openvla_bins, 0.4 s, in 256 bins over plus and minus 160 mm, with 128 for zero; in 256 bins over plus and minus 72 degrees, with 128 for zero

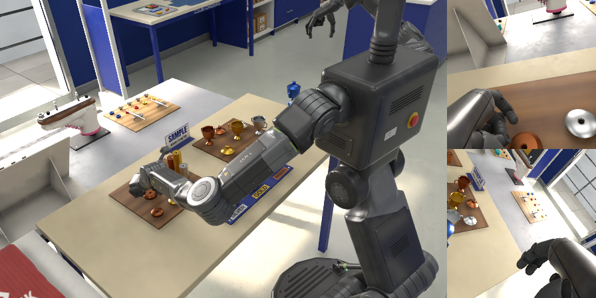R 411 -484 1601, 6 81 58, -99 -4 14, 69, tips 15 5 124, 23 89 126, 7 88 126, -10 40 66, -21 39 60. L -266 151 1371, 20 55 81, 92 19 -35, 34, tips 15 -13 111, 15 -81 111, 6 -44 74, -10 -40 66, -21 -39 59. Base. Camera 926, -6 -82 -58

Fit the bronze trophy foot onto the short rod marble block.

128 128 128 128 128 128 184 128 128 128 128 128 128 128 128 128 128 128 128 128 128 128 128 133 132 128 128 128 92 128 128 128 128 128 128 128 128 128 128 128 128 128 128 128 128 128 128
